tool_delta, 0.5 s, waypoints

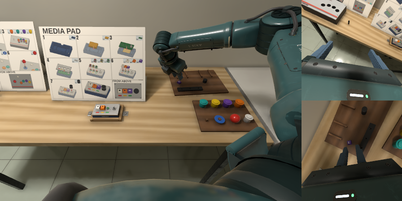R 124 385 546, 39 86 32, 65 -1 -76, 24. L -517 250 74, -19 64 74, 97 1 25, 110. Base. Head -29 45. Camera 458, 0 71 71, 100 0 0

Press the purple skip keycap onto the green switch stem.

R500487527499500502500 L500500500 B500500500
